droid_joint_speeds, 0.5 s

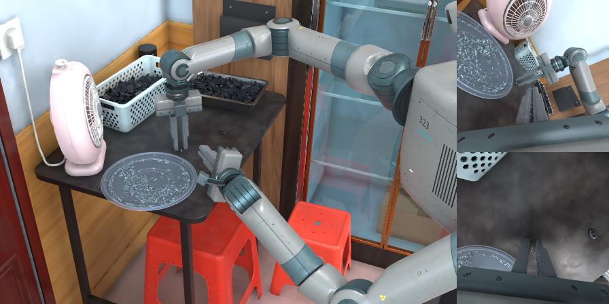R joints 53 81 -56 93 84 -88 108, 496 -632 12, 0 0 -100, -99 13 0, 16. L joints 41 -15 -59 82 65 -37 41, 486 -447 104, 1 -99 -14, -31 -14 94, 3. Torso joints 564. Camera 905 760 993, -31 -76 -57, -93 37 0

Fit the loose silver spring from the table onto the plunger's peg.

[0.00, 0.00, 0.00, -0.01, 0.00, 0.00, 0.00, 1.00, 0.00, 0.00, 0.00, 0.00, 0.00, 0.00, 0.00, 1.00, 0.000]
